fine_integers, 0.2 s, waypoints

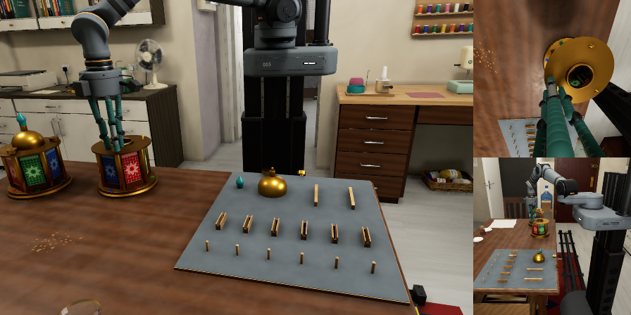R 405 -436 156, 0 0 -100, -81 -59 0, 24. Base. Camera 1176 -21 430, -92 -10 -37, -9 99 -4
40518,-43650,15623,-27941,14274,36,2368,0,0,0

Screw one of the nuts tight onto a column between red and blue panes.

40641,-43565,15623,-23650,20610,-138,1524,2,14,1
